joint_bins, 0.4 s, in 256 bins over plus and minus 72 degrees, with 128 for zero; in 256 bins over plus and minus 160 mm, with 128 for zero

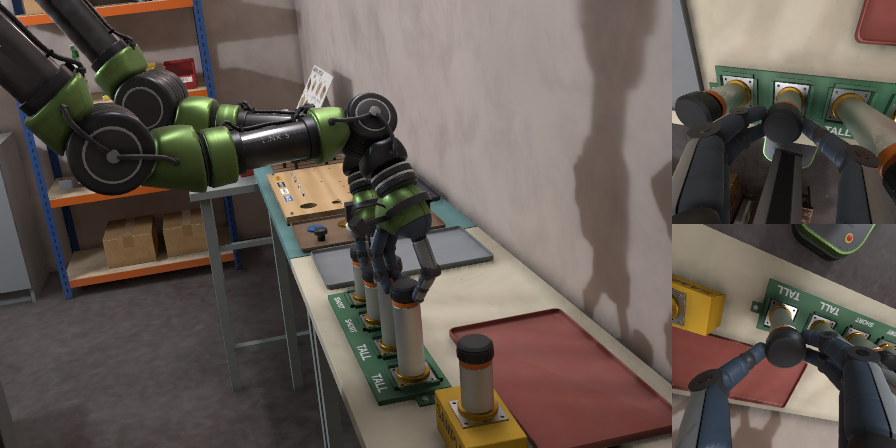R joints -17 27 64 -36 -82 -103, 638 -115 997, -3 5 -100, -53 85 6, 35, tips 0 -26 144, 12 26 146, -12 26 146. L joints -11 26 57 31 -75 101, 614 79 947, -1 14 -99, 11 -98 -14, 35, tips 0 26 144, 12 -27 146, -12 -26 146. Torso joints 833. Base. Camera 501 -1073 1439, 5 94 -33, 99 -9 -10

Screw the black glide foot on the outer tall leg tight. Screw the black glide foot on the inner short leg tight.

131 147 94 147 95 205 40 128 126 129 128 129 128 128 129 128 126 142 104 110 97 53 41 128 128 128 128 128 128 128 128 128 128 128 128 128
